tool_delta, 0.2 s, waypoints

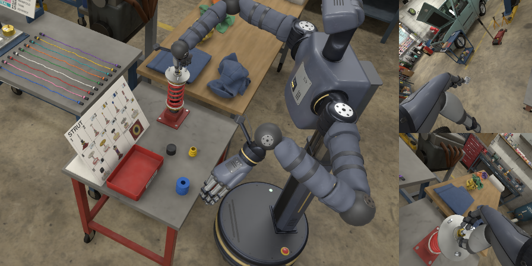R 38 1194 1401, 0 100 0, 18 0 98, 23, tips 15 27 124, 23 65 126, 6 66 125, -10 40 66, -21 39 60. L 172 961 626, 0 100 0, 87 0 50, 96, tips 15 12 123, 21 -106 124, 4 -106 125, -13 -107 122, -28 -104 102. Base. Camera 1512, 9 76 65, 99 -11 0

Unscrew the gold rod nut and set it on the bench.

R500500503500500500502t500499500i500501500m500501500r500501501l500500500 B500500500
